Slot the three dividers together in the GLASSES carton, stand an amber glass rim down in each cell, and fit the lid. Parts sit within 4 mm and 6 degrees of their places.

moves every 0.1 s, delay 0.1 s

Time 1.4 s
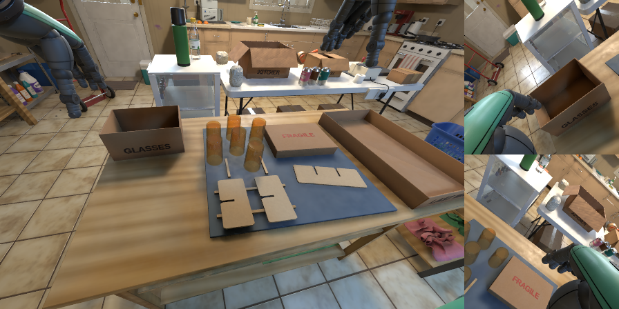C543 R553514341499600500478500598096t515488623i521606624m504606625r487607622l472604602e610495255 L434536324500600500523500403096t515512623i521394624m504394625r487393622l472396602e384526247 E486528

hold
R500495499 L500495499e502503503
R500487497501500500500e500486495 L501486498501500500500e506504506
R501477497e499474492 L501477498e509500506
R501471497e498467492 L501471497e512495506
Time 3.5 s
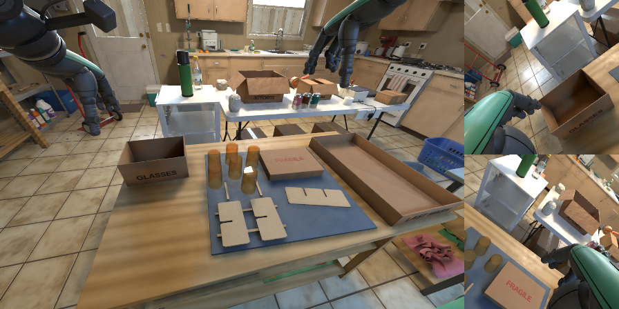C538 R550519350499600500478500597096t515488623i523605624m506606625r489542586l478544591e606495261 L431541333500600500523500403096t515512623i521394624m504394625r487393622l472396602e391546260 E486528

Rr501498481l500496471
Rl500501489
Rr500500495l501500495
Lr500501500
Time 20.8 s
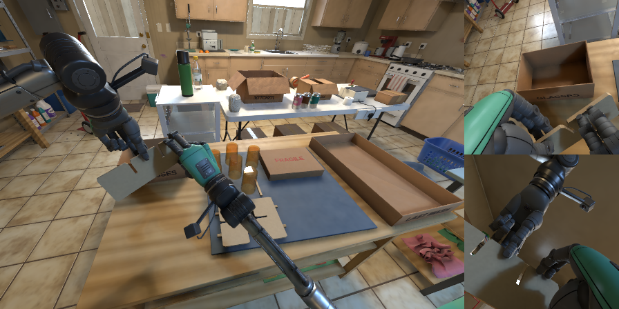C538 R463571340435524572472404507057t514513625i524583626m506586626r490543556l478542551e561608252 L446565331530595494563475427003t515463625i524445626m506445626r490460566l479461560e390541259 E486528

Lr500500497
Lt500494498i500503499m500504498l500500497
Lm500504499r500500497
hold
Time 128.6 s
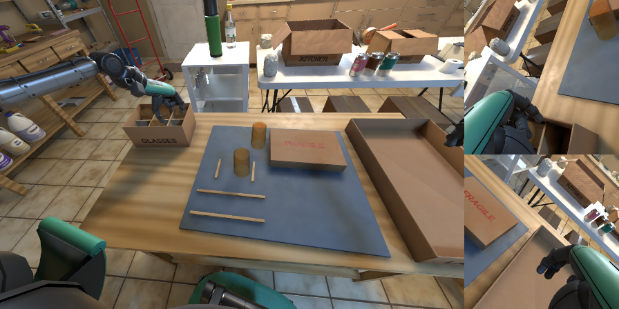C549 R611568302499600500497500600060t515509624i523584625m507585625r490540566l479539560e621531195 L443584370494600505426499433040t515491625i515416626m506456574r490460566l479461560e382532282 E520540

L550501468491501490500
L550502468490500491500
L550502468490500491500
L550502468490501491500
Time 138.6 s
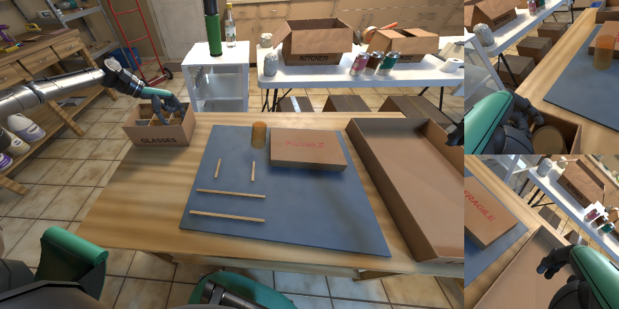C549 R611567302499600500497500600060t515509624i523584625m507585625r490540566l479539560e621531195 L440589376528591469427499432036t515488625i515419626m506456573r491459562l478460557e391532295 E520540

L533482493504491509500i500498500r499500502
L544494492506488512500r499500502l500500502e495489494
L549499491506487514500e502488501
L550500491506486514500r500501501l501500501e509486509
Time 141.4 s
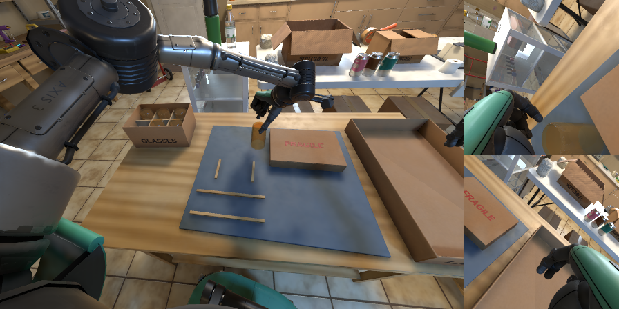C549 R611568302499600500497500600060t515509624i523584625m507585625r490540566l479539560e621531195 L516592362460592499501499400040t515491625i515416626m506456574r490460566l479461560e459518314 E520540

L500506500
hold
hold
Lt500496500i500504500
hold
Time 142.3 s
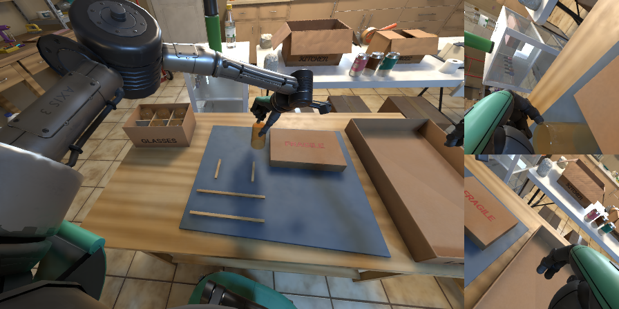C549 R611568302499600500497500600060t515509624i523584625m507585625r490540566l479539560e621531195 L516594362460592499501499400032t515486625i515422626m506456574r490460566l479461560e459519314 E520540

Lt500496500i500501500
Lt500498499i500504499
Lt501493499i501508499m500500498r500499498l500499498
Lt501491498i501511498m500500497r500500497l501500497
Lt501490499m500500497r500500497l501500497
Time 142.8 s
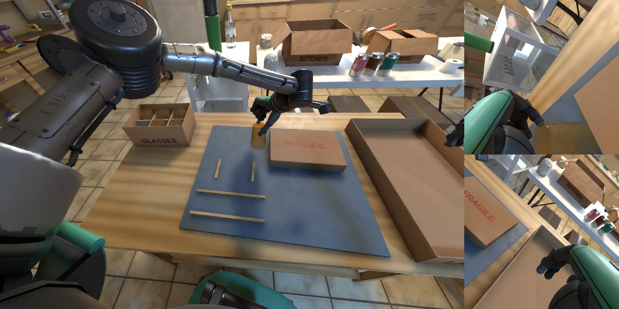C549 R611568302499600500497500600060t515509624i523584625m507585625r490540566l479539560e621531195 L516595362460592499501499400029t515485624i515425625m506456572r490460564l479461558e459519314 E520540

Lt501489499i501511499m500500497r500500497l501499497
Lt500489499m500500497r500500497l501500497
Lm500500497r500500497l500500498
Li501510498m500500497r500500497l500500498
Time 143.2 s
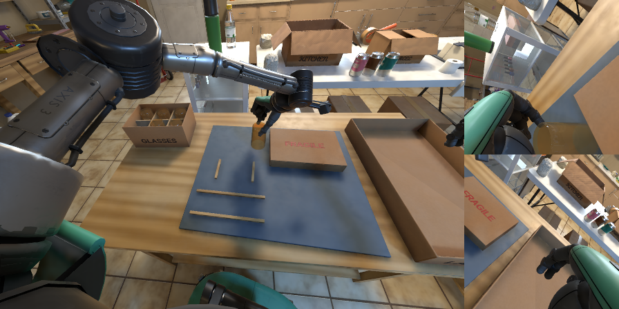C549 R611568302499600500497500600060t515509624i523584625m507585625r490540566l479539560e621531195 L516594362460592499501499400029t515485624i515426626m506456568r490460560l479461555e459519314 E520540

L500499500
L500491500t501489499m500500497r500499497l500499498
L499481500500499500500
L497468500500498500500m500500497l500499498
L494458500500497500500e491479496
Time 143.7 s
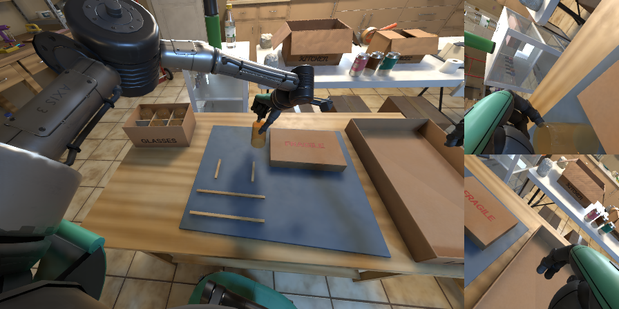C549 R611568302499600500497500600060t515509624i523584625m507585625r490540566l479539560e620531195 L516591362460592499501499400029t515485624i515426625m506456565r490459557l478460552e458517314 E520540

L488450502500495500500m500499498r500499499l500499499e488475495
L481448503500493500500e484475494
L471452504500491500500e480478495
L462460505500489501500r499498499
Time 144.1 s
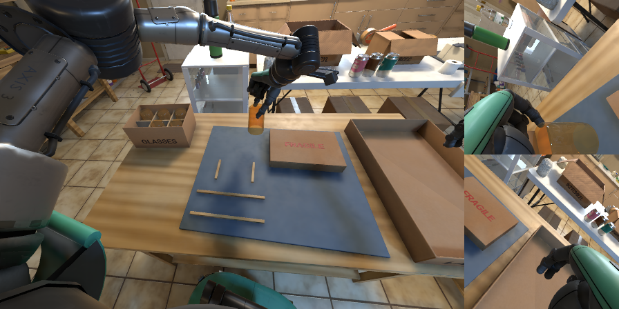C549 R611568302499600500497500600060t515509624i523584625m507585625r490540566l479539560e621531195 L511571363461592496509500400029t515485624i515426625m506455562r490458556l478459551e451507312 E520540

L453471507500489501500
L446483507499490500500
L442494507499491500500e460496496
L442497508500491501500
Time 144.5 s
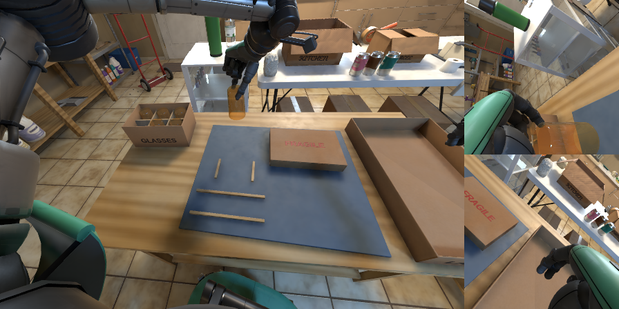C549 R611567302499600500497500600060t515509624i523584625m507585625r490540566l479539560e620531195 L491560365462592490523499403029t515485624i515426625m506455562r490457556l478458551e436503310 E520540

L443499507500491501500
L443500507500490501500
L442500507500490500500e465504491
L442499508500491501500e466503488
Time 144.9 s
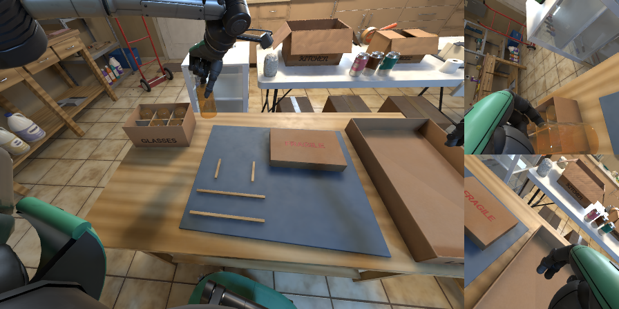C549 R611568302499600500497500600060t515509624i523584625m507585625r490540566l479539560e620531195 L468560368463592485536499407029t515485624i515426625m506455562r490457556l478458551e420504307 E520540

L442499507500491501500e468505488
L442499507499491501500e470508488
L442499507500491500500e471508487
L443499507500491500500e474508487
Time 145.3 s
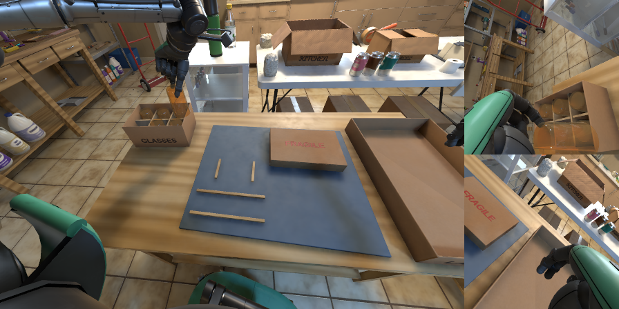C549 R611567302499600500497500600060t515509624i523584625m507585625r490540566l479539560e621531195 L445560371465591480547499412029t515485624i515426625m506455562r490457556l478458551e408507302 E520540

L442499507500491501500e476510488
L443499507500491501500e478513489
L443500507500491501500e480515490
L445503507500491501500
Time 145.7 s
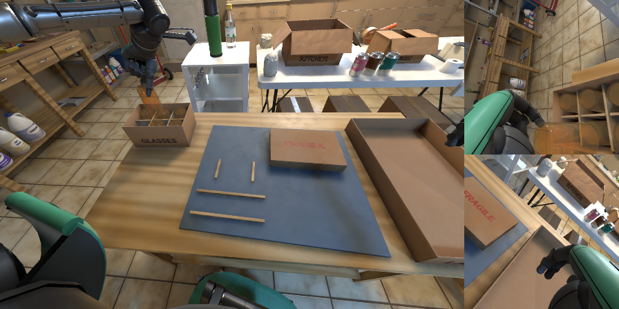C549 R611568302499600500497500600060t515509624i523584625m507585625r490540566l479539560e621531195 L422560374468591476558499418029t515485624i515426625m506455562r490457556l478458551e399512298 E520540

L453506506500492501500
L463510504500493501500
L478513502500495500500e495511499
L489513501501497500500e496510499
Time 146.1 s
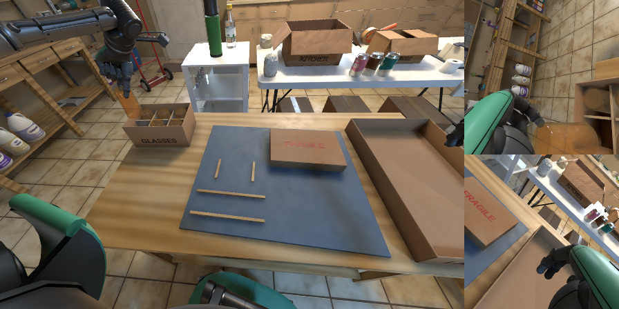C549 R611568302499600500497500600060t515509624i523584625m507585625r490540566l479539560e621531195 L404564376470591472567499425029t515485624i515426625m506455562r490457556l478458551e395517296 E520540

L496508501
L499503500
hold
hold
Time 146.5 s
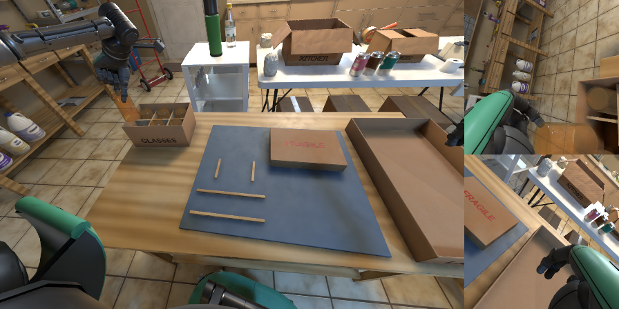C549 R611567302499600500497500600060t515509624i523584625m507585625r490540566l479539560e621531195 L402566377471591472568499426029t515485624i515426625m506455562r490457556l478458551e394518295 E520540

hold
L501506501499500500500
L502514501498500500500
L501524501
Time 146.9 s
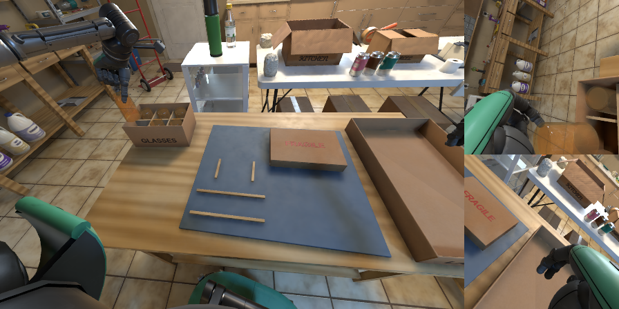C549 R611567302500600500497500600060t515509624i523584625m507585625r490540566l479539560e621531195 L403568377471591471568499426029t515485624i515426625m506455562r490457556l478458551e395518296 E520540

L501530500
L500535500
L500536499
L500533500
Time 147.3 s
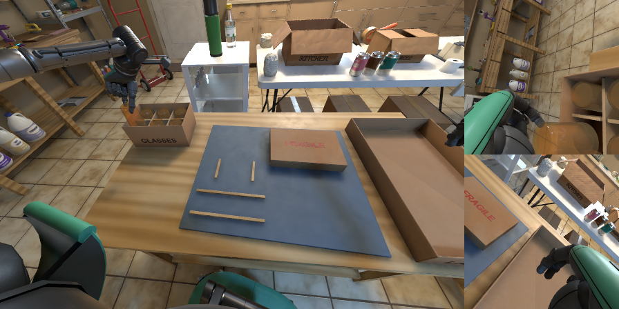C549 R611567302499600500497500600060t515509624i523584625m507585625r490540566l479539560e621531195 L403579377470591470568498426029t515485624i515426625m506455562r490457556l478458551e395521297 E520540

L500529500
L500522500
L500516499
L501508500
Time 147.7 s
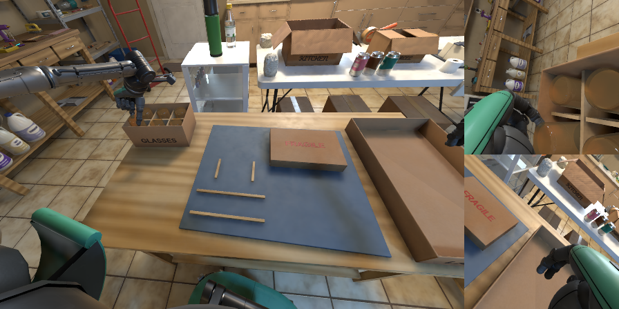C549 R611567302500600500497500600060t515509624i523584625m507585625r490540566l479539560e621531195 L403592377470591470568498427029t515485624i515426625m506455562r490457556l478458551e396525299 E520540

hold
L500499500
hold
hold
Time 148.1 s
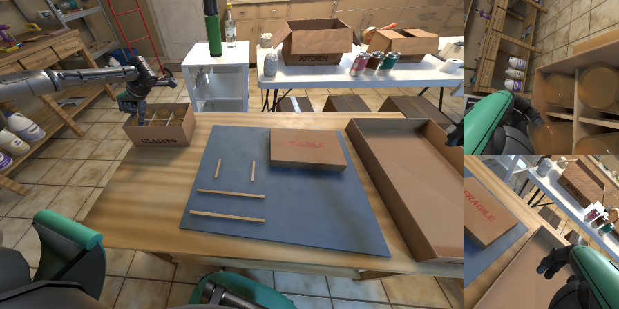C549 R611567302499600500497500600060t515509624i523584625m507585625r490540566l479539560e621531195 L403593377471591471568498426029t515485624i515426625m506455562r490457556l478458551e396525299 E520540

L500501499
L500503499
L500505500
L500504500501500500500t501492499i501508499
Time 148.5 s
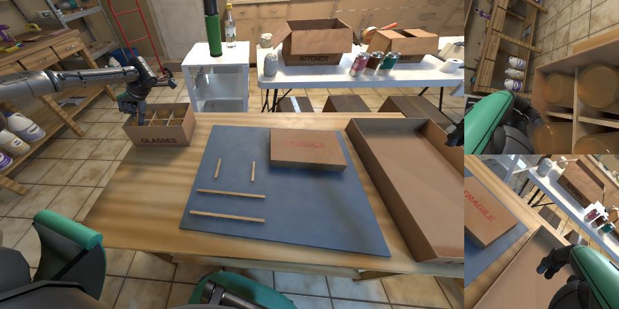C549 R611567302499600500497500600060t515509624i523584625m507585625r490540566l479539560e621531195 L403594377471591471568498427029t515485624i515426625m506455562r490457556l478458551e397526299 E520540

L500502500t500497500i500503500
Lt500501500i500499500
Lt500501500i500499500
Lt500502500i500498500
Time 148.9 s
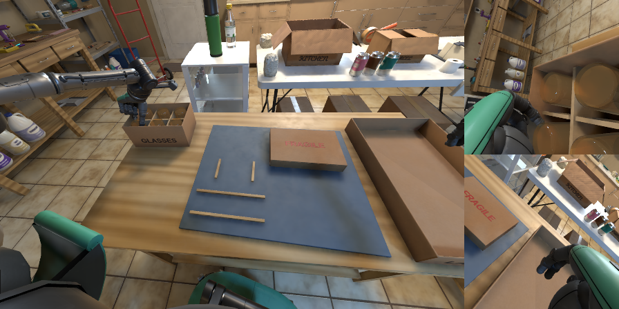C549 R611567302499600500497500600060t515509624i523584625m507585625r490540566l479539560e621531195 L403595377471591471568499427032t515486624i515424626m506455562r490457556l478458551e396526299 E520540

Lt500502500i500498500
L500500500
Lt501500500i500498500m500501503r500501502l500501501
Lt500499500m500501507r501504503l501503503
Lt500498500m500501509r500501505l501502505
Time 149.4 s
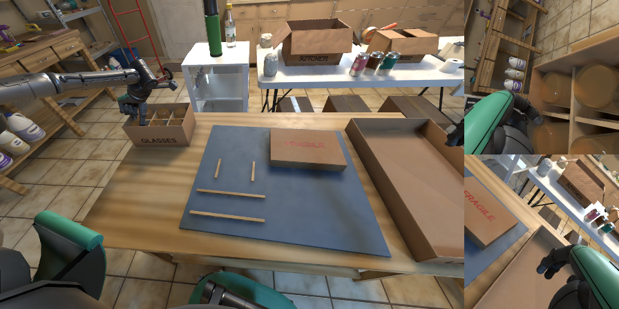C549 R611567302499600500497500600060t515509624i523584625m507585625r490540566l479539560e621531195 L403595377471591471568499427034t515488625i515422626m506456566r490459557l478460552e396526299 E520540

Li500499500r500501504l501501503
Lm500500505r500499505l500500502
Lm500500502l500500502
Lr500500502
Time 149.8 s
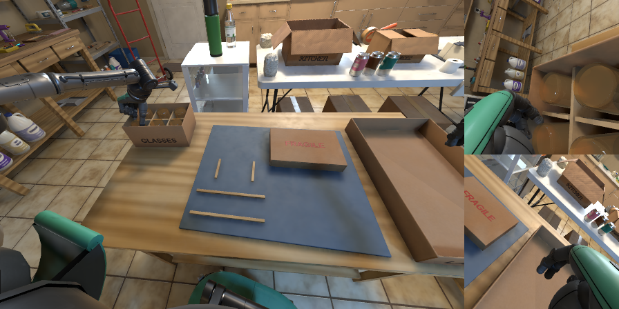C549 R611567302499600500497500600060t515509624i523584625m507585625r490540566l479539560e621531195 L403595377471591471568499426033t515487625i515421626m506457573r490459563l478461556e396526299 E520540

R499500501t500495500i500506500m500505500 L500495500r500500502l501500502
R498502504500499500500t500494500m500506500 L500487500l501500502
R496504509500497500500 L503476499t500505500i500494500
R494506513500496500500 L508467497500500499500t500510500i500489500m500500501r500501501
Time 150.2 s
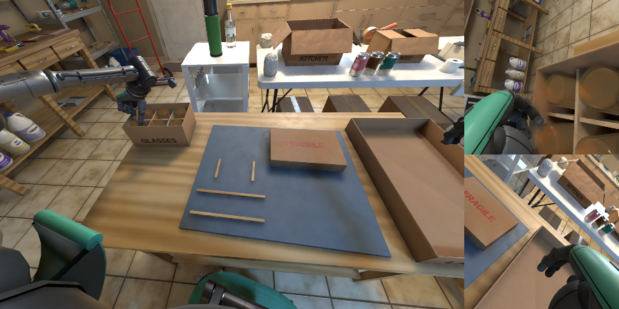C549 R610568304499600500496500600071t515504624i523589625m507590625r490540566l479539560e621531197 L403591377471591471568499426034t515487625i515419626m506457573r490459565l479461558e396525298 E520540

R492508516500495500500 L521469494501500498500t500510500l500500501
R490510520500494500500 L538482488502501497500
R489511524500494500500 L551494484503501497500
R488512527500493500500 L556499483503501496500e510495508
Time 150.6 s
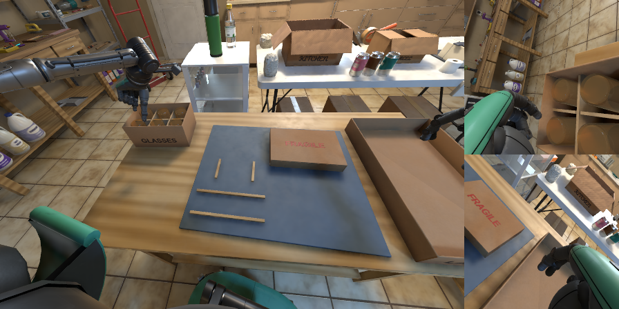C549 R607571310499600499489501599072t515504624i523590625m507590625r490540566l479539560e621531202 L414582374473593474567499426048t515496625i515410626m506457574r490460566l479461559e395523298 E520540

R487513528500492500500 L557500483503501496500e513493510
R486512528501492500500 L557500483503501496500e516495511
R486513527501493500500 L556500483503501496500e517496512
R487511527501493500500 L556499483503501495500e520495513
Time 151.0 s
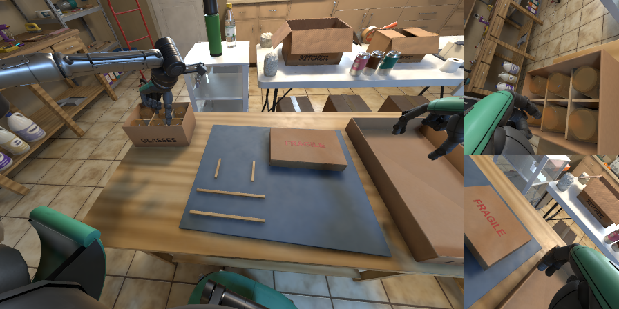C549 R601577323499600499477500597072t515504624i523590625m507590625r490540566l479539560e621531217 L439582366478595480566499425049t515497625i515410626m506457574r490460566l479461559e402521302 E520540

R487514527500492500500 L556500483502501495500e523496514
R487513528500492500500 L556500483502501496500e527495515
R487513528500492500500 L556499483503501496500e530495515
R487512528501493500500 L556500483503501496500e531496514
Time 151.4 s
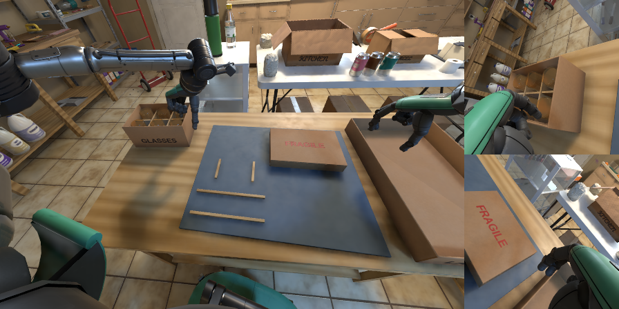C549 R596583334499600499467501594072t515504624i523590625m507590625r490540566l479539560e618533230 L462582359483597484564499424049t515497625i515410626m506457574r490460566l479461559e412519308 E520540

R487512527501493500500 L556499483503501495500e532498513
R486512527501492500500 L556499483503501495500e534499512
R487512528501492500500 L556500483503501495500e537500511
R487513528500493500500 L556500483503501496500e539498509
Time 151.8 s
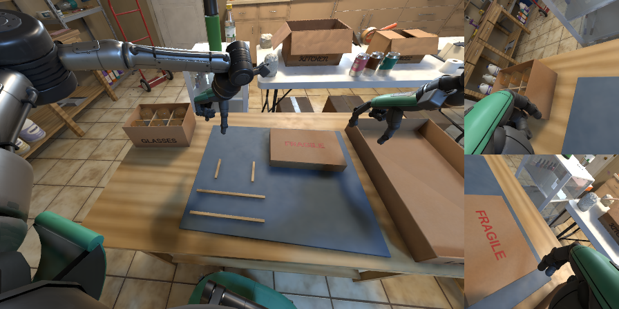C549 R591588346499600499456500590072t515504624i523590625m507590625r490540566l479539560e612536242 L485583353489599488563498423049t515497625i515410626m506457574r490460566l479461559e426519314 E520540

R487513528500493500500 L556500482503502496500
R487513528501492500500 L556499483504502496500
R487511527501492500500 L555501483504501495500
R488510525501493499500 L555503483503501495500e544502500
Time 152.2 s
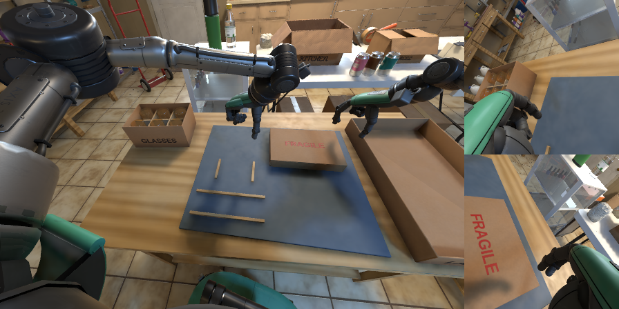C549 R585593357499600499447500585072t515504624i523590625m507590625r490540566l479539560e603540255 L508583346494600494562499421049t515497625i515410626m506457574r490460566l479461559e443519316 E520540

R489511522501494499500 L551511484503501495500
R491511518501496500500 L544524485504501496500
R494513513500497500500 L532534489504501496500
R497512507 L521536493503501497500
